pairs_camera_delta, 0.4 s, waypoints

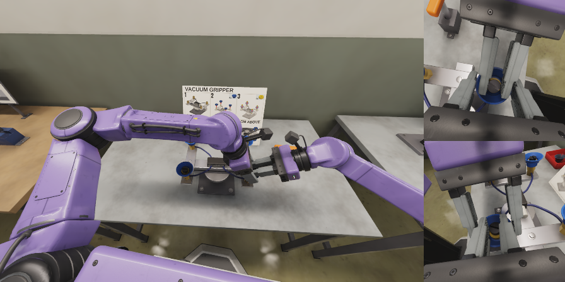R 132 92 456, -87 29 41, 6 -74 66, 20. L 129 98 463, 51 59 63, -5 74 -67, 57. Base. Head 9 48. Camera 601, 0 -67 -74

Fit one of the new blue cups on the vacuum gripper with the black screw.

R: position x=-1 y=-2 z=+1 rotation rx=-0.3 ry=+0.3 rz=-0.3 grip=-4 | L: position x=-2 y=+0 z=+2 rotation rx=-0.4 ry=-0.3 rz=+0.4 grip=-4 | base forward=+0 left=+0 turn_left=+0.0
